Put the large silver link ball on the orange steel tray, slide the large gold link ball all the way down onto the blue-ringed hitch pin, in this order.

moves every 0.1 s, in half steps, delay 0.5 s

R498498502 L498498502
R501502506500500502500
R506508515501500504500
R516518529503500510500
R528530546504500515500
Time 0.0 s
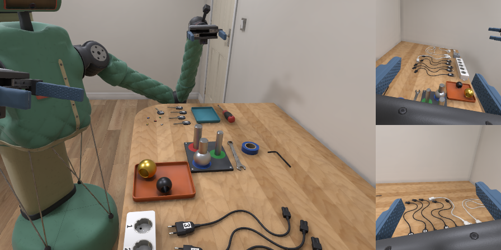C528 R462532325599507491494469405110e337628301 L522530481517507402402507484110e488636589

R538540562505500521500
R544552575507498525500
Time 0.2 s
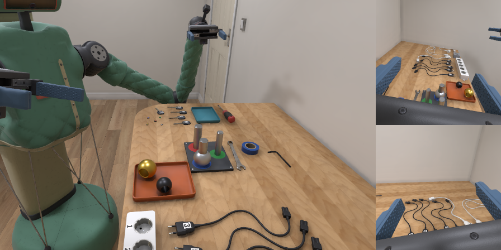C528 R462532325599507491494469405110e338628301 L522530481517507402402507484110e488636589

R547556581506498529500
R549558584506498529495
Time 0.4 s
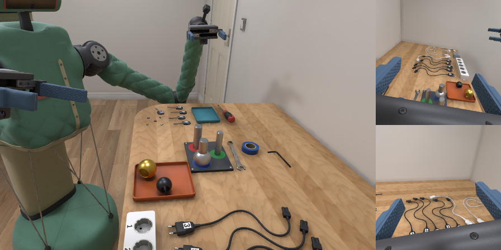C528 R463534327599509491495470405110e338628301 L522530481517507402402507484110e488636589

R549556584506498529500
R547556581508498529488
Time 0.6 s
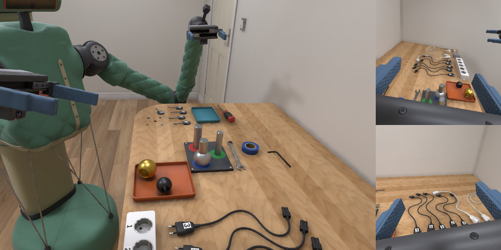C528 R465536331599514491496471405110e342627301 L522530481517507402402507484110e488636590

R547556579508500529500 L496496499
R547556581506500529492
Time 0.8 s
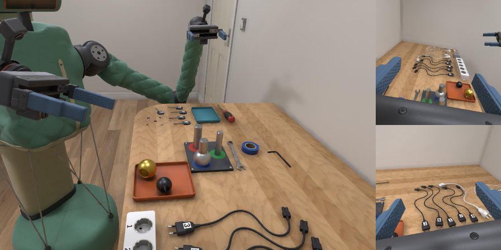C528 R472543340597525493499473404110e348625301 L522530481517507402402507484110e488636589

R549558584506498529500e597504540
R547556581508498529492e595506546
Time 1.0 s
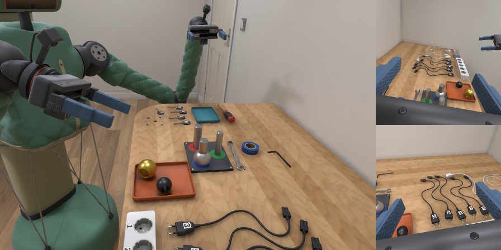C528 R477550349593535493503475403110e357624301 L522530481517507402402507484110e488636589

R547558581508498529500e592506549
R547554581506498529497e576478531
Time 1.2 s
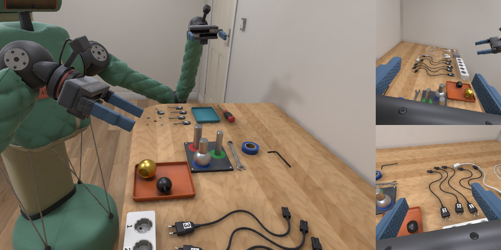C528 R482556357589545495505478403098e366623303 L522530481517507402402507484110e488636589

R545556581506498529500e567470524
R545552579506500527500e560458517
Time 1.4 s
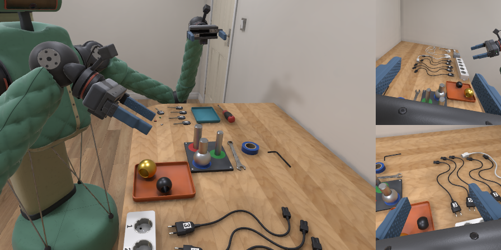C528 R487562365584554496507481402090e376622306 L522530481517507402402507483110e488636590

R545556579508500527500e563464525
R547554581508498527500e563456525
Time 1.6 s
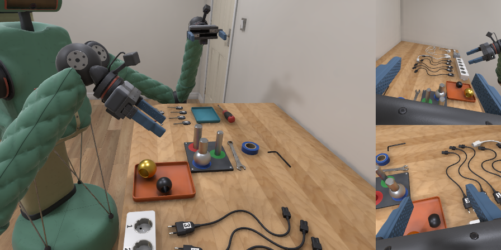C528 R493568374578563498510485402082e386622311 L522530481517507402402507484110e488636590

R540550572507498525500e557464526
R535540564505498521500e551472527
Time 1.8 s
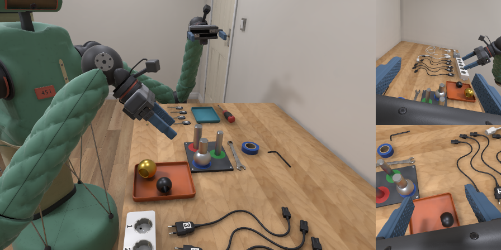C528 R498574382571570500512488401079e395621314 L522530481517507402402507484110e488636589

R525532550506500517500e539476522
R517520535504500513500e527474512
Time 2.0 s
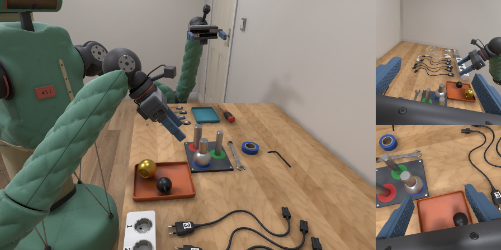C528 R503580391564577501513491401079e401616316 L522530481517507402402507483110e488636590

R508508517e515482506 L496496499
hold
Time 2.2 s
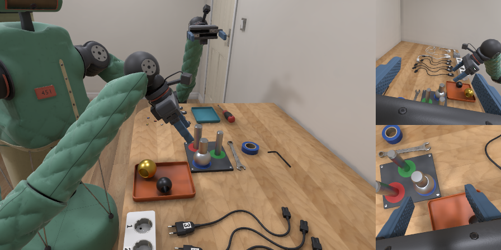C528 R508586399556583504514495401079e408612319 L522530481517507402402507483110e488636590

R498498500
hold
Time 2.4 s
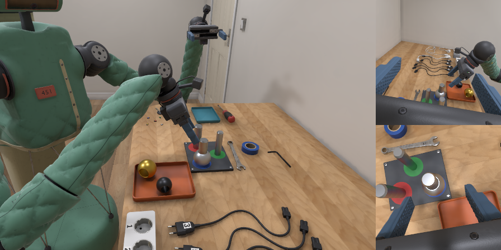C528 R512591406549587505515498401079e413608321 L522530481517507402402507484110e489636589

hold
hold
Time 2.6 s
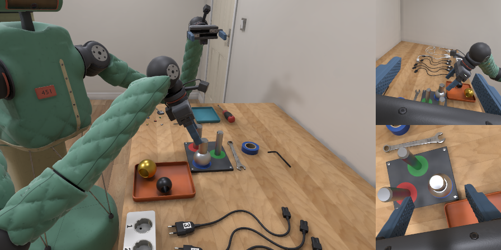C528 R514593408546589506514499401079e416605322 L522530481517507402402507484110e489636589

hold
R496494497
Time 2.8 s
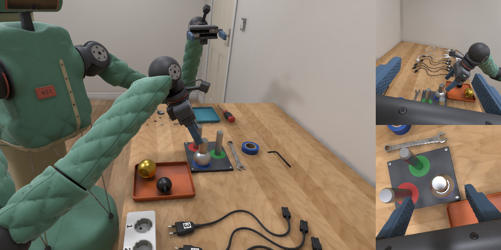C528 R514593409546589506514500401079e416604322 L522530481517507402402507484110e489636589

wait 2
R496498499
hold
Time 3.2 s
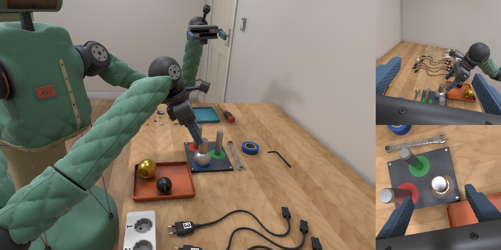C528 R514593409546589506514500401079e416604322 L522530481517507402402507484110e488636590

hold
R500508500
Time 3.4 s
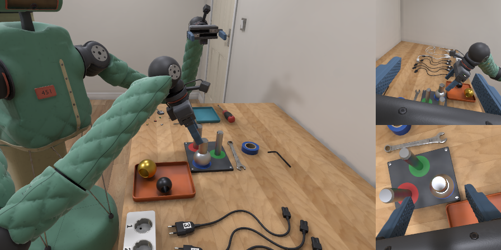C528 R514593409546589506514500401079e416604322 L522530481517507402402507484110e489636590

R504522501
R510542499
R516556500502500502500
R518566501
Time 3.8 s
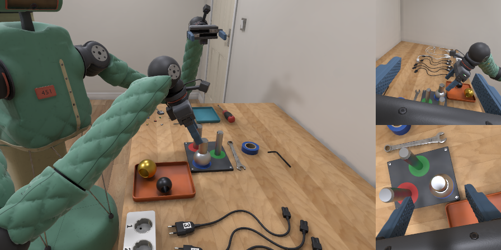C528 R514593408546589506514500401079e416604322 L522530481517507402402507484110e489636589

R518568501
R514556500
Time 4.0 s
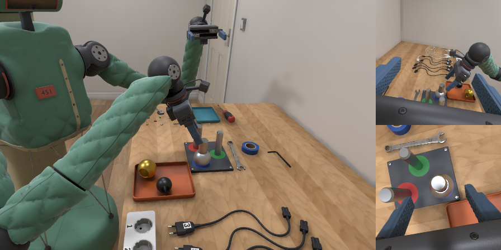C528 R514594408546589506514500401079e416604322 L522530481517507402402507484110e489636589

R510542499
R506526501
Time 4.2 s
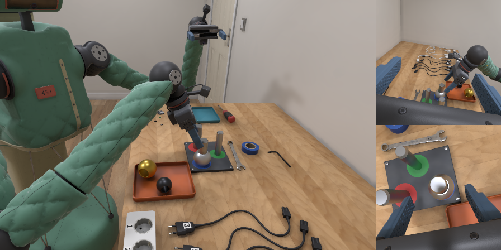C528 R515596409546589506514500401079e415606322 L522530481517507402402507484110e489636589

R502512500
hold
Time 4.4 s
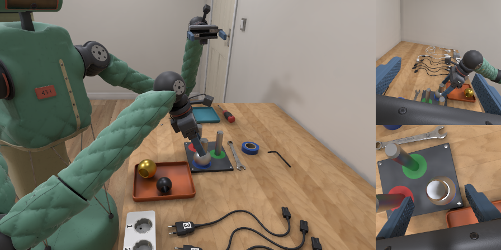C528 R517605409545589507514501401079e414610323 L522530481517507402402507484110e489636590

hold
R498496498500500500460
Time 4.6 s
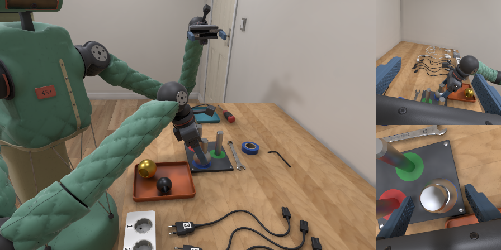C528 R519612409545589507514501401079e413613324 L522530481517507402402507484110e489636590

R498498500500500500460
R498498500500500500460
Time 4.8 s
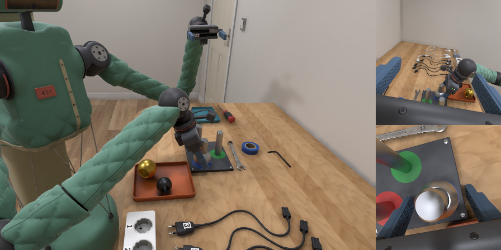C528 R520615409545589507515501401079e413615324 L522530481517507402402507484110e489636590

R498498500500500500460
R498498500500500500490
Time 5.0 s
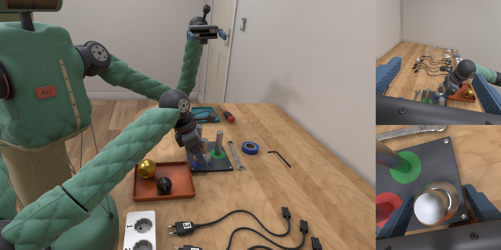C528 R520616409545589507515500401079e413615324 L522530481517507402402507484110e489636590

R498498500500500500490
R498498500500500500490
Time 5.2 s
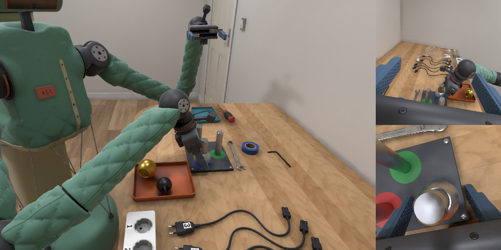C528 R520616409545589507515500401079e413615324 L522530481517507402402507484110e489636590

hold
hold
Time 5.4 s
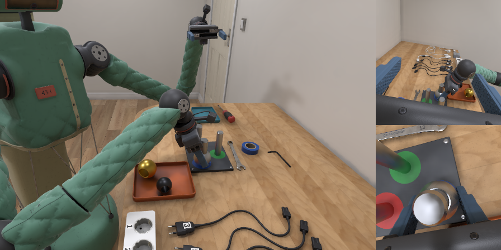C528 R520616409545589507515500401055e413615324 L522530481517507402402507484110e489636590

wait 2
R498490500
R498482500
R498466500
R496452499
R496440499
R496432499
R496430499
